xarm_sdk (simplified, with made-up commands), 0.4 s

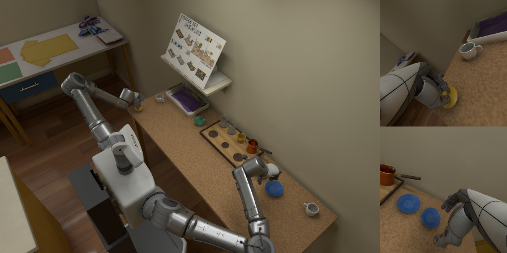R 626 -331 162, 5 -1 -100, 97 -26 5, 69, tips 12 8 134, 26 93 136, 7 93 135, -11 43 71. L 436 663 44, 3 3 -100, -64 -77 -4, 5, tips 16 -37 134, 26 -58 135, 6 -59 135, -11 -45 61. Base. Camera -116 -690 1360, 40 54 -74, 79 -61 -1
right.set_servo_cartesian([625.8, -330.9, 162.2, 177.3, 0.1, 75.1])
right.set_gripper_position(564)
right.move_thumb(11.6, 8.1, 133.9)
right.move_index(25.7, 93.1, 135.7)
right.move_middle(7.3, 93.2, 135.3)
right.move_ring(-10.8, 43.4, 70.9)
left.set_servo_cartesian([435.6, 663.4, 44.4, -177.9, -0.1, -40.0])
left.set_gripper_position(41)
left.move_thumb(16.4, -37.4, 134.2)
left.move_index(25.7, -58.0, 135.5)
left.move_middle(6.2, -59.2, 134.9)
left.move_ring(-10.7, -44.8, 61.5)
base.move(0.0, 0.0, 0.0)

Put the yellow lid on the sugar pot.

right.set_servo_cartesian([625.3, -331.8, 162.3, 177.3, 0.0, 75.1])
right.set_gripper_position(566)
right.move_thumb(11.9, 7.8, 133.9)
right.move_index(25.7, 92.6, 135.7)
right.move_middle(7.3, 93.3, 135.4)
right.move_ring(-11.3, 44.0, 70.2)
left.set_servo_cartesian([454.3, 633.6, 95.6, -177.8, 0.3, -43.6])
left.set_gripper_position(0)
left.move_thumb(16.4, -44.4, 132.2)
left.move_index(24.8, -52.9, 133.4)
left.move_middle(6.2, -57.2, 133.8)
left.move_ring(-10.7, -46.8, 60.5)
base.move(0.1, -0.2, 0.0)
